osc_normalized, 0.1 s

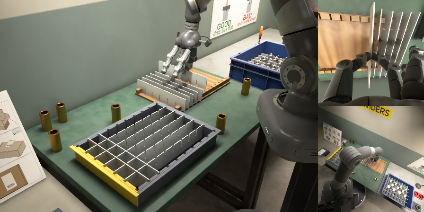R 397 -420 964, 9 11 -99, 61 78 14, 0, tips 0 -11 175, 30 110 169, 0 8 177, -30 108 169. Base. Camera 433 822 1501, 5 -86 -51, -100 -7 2

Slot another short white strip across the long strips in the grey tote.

[0.019, 0.072, 0.075, 0.000, 0.000, 0.000, 1.00, 0.000, 0.000, 0.000, 0.000, 0.000, 0.000, 0.000, 0.000, 0.000, 0.000, -0.017, 0.009, 0.000, 0.000, 0.000]
